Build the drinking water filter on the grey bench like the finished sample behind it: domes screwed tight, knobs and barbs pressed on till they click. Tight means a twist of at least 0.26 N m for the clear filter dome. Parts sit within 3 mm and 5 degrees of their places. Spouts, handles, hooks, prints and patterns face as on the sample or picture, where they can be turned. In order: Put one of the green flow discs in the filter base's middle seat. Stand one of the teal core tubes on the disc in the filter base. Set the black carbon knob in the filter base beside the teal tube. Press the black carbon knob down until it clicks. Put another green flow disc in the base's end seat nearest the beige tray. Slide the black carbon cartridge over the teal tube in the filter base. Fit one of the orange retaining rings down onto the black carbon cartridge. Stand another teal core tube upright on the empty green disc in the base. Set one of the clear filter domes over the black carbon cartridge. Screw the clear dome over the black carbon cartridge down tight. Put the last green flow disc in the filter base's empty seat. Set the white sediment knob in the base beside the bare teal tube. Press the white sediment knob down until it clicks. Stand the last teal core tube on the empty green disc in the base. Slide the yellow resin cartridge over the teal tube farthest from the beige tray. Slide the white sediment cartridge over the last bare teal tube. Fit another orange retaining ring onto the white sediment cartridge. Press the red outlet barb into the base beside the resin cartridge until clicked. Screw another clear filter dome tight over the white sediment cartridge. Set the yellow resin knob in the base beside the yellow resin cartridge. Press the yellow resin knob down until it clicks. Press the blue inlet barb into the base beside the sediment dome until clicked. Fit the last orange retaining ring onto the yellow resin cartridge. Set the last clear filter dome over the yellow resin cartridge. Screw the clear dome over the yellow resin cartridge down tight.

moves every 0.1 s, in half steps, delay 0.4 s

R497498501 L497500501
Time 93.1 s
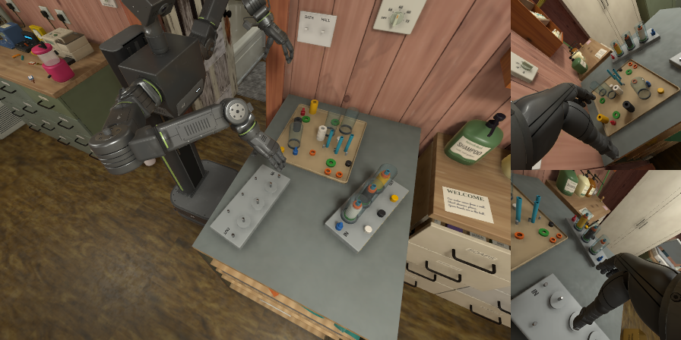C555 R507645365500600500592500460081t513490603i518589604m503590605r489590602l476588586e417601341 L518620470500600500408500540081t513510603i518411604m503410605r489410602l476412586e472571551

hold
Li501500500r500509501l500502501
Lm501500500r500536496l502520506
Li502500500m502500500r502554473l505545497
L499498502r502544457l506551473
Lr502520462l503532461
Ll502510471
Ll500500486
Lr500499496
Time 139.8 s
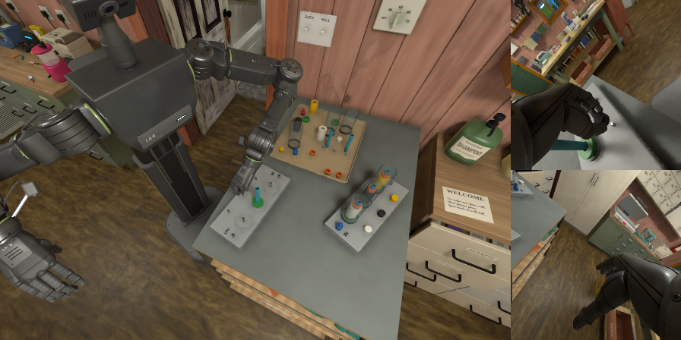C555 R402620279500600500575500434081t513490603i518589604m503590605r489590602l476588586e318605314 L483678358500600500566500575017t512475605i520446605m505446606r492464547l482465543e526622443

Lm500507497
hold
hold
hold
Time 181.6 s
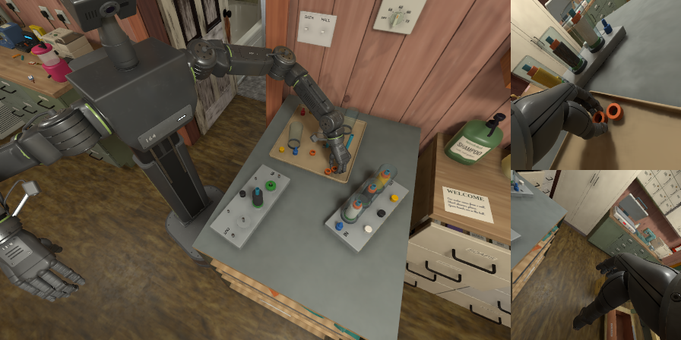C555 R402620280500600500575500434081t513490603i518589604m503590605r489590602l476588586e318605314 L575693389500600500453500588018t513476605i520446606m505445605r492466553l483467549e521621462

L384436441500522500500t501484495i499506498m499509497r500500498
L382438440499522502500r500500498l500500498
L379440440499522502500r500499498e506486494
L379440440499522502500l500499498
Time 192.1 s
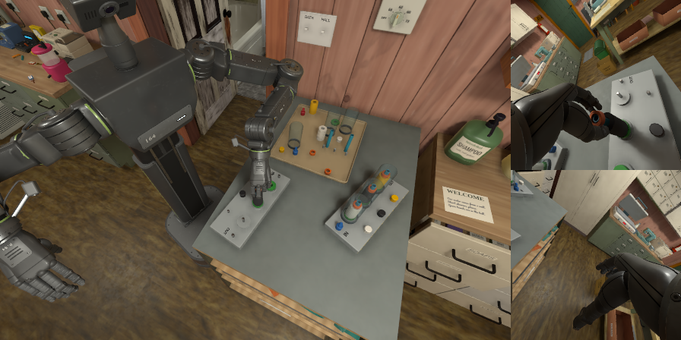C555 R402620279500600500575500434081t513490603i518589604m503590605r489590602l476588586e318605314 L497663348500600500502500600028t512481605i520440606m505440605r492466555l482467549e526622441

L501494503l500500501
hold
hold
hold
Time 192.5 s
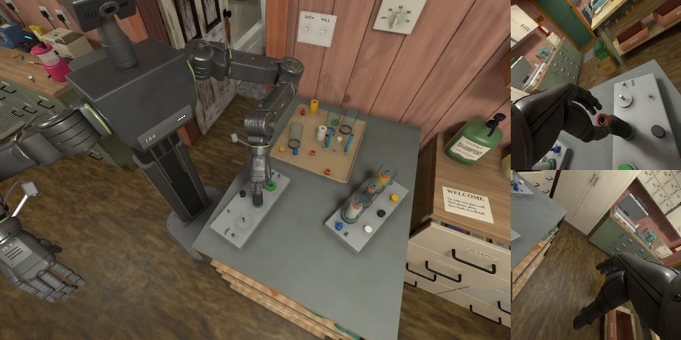C555 R402620279500600500575500434081t513490603i518589604m503590605r489590602l476588586e318605314 L497658349500600500503500600028t512481605i520440606m505440605r492466555l482467549e527620441

hold
hold
L499502502
hold
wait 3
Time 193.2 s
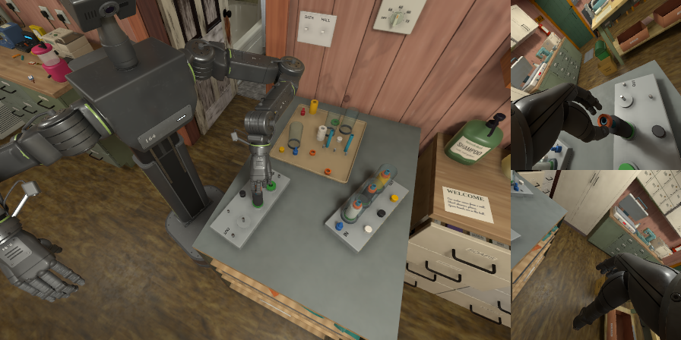C555 R402620279500600500575500434081t513490603i518589604m503590605r489590602l476588586e318605314 L497658349500600500503500600028t512481605i520440606m505440605r492466555l482467550e527620441

Lt500494500i500507500m500505500
hold
Lt500494500i500507500m500505500
Lt500499499i500503499m500501499
Lt501494498i499504499m500503499r500500499l501500499
Lt500498500i500500499m500502500r500500501l501500500
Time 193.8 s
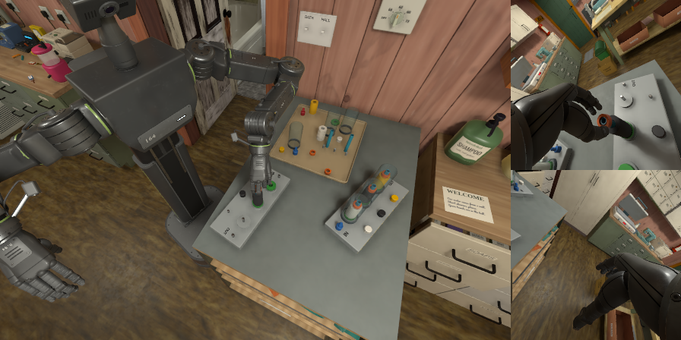C555 R402620279500600500575500434081t513490603i518589604m503590605r489590602l476588586e318605314 L497658349500600500503500600026t513480605i520442606m505441605r492466555l482467550e527620441

Lt500497500i500502500m500501500r500500499
Lt500492498i499504499m500503499r500500498l500500498
Lt501484494i499508497m500507497
Lt500502501i500498501m500500501r500500501l500500501
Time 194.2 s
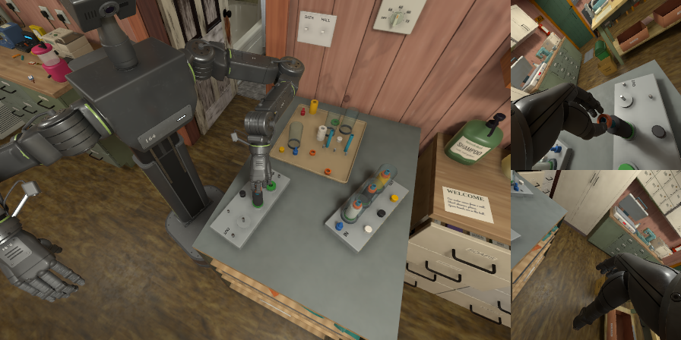C555 R402620279500600500575500434081t513490603i518589604m503590605r489590602l476588586e318605314 L497658349500600500503500600015t513475604i520449605m505446605r492466555l482467550e527620441

Ll500500501
Ll500500501
Li500498500
hold
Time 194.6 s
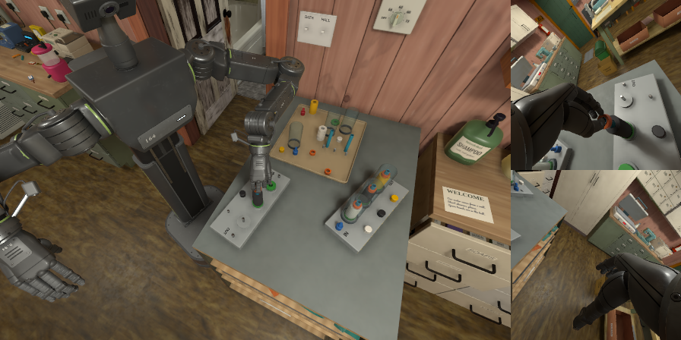C555 R402620279500600500575500434081t513490603i518589604m503590605r489590602l476588586e318605314 L497658349500600500503500600001t513465602i519453604m505450604r492466554l482467548e527620441

Lt500501500
L501502503
L502506504
L502514504
L501518503
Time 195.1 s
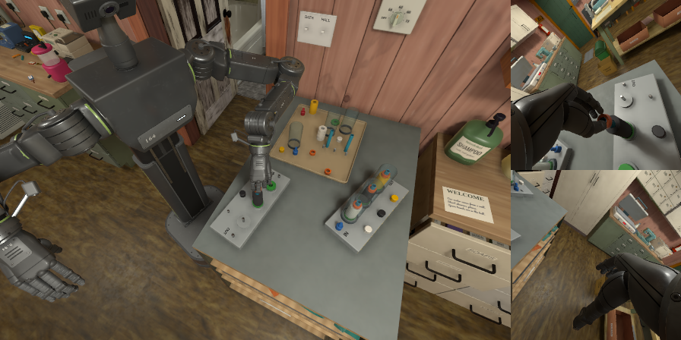C555 R402620279500600500575500434081t513490603i518589604m503590605r489590602l476588586e318605314 L497658349500600500503500600012t513473605i520449605m505448605r492466555l482467550e527620441

L500516504
Lm501500500
Lm501499501
hold
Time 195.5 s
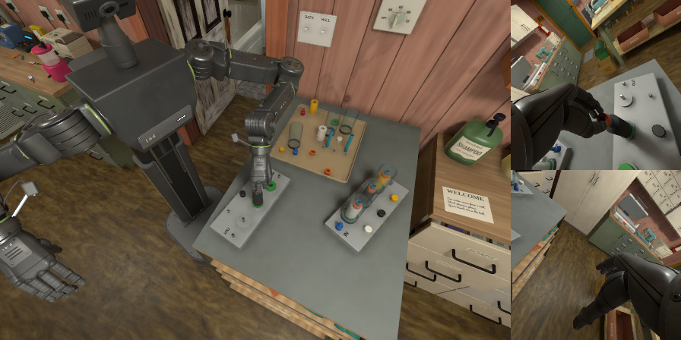C555 R402620279500600500575500434081t513490603i518589604m503590605r489590602l476588586e318605314 L498659349500600500503500600012t513473604i520448605m505448605r492466555l482467550e527620442

hold
hold
hold
L499510502
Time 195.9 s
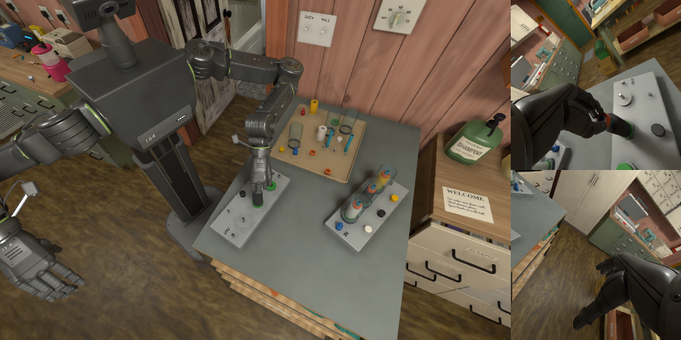C555 R402620279500600500575500434081t513490603i518589604m503590605r489590602l476588586e318605314 L498660349500600500502500600012t513473604i520448605m506449605r492466555l482467550e526621442

L497518501t499500500i501499500m500498501
L497526501
L497526501
L499522502
L499516502i499501500
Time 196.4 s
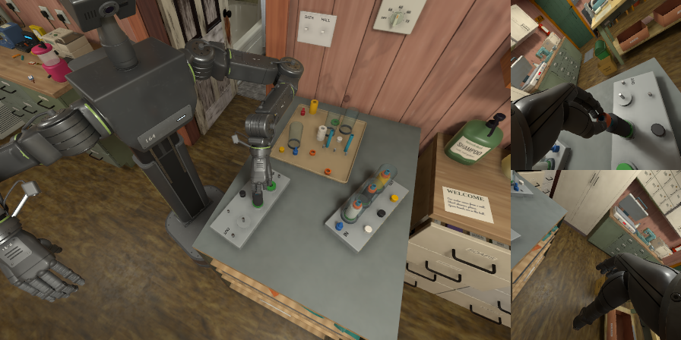C555 R402620279500600500575500434081t513490603i518589604m503590605r489590602l476588586e318605314 L498661349500600500502500600012t513473604i520448605m506449605r492466555l482467550e526621442

hold
hold
L498504503
L498502503t501500500m499498502
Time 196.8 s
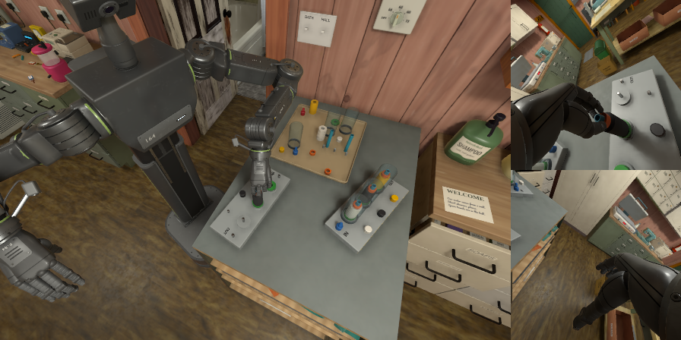C555 R402620279500600500575500434081t513490603i518589604m503590605r489590602l476588586e318605314 L497664348500600500502500600013t512473604i521447605m506448605r492466555l482467550e526622442

L498498503
Lm500497502
L498498503
hold
hold
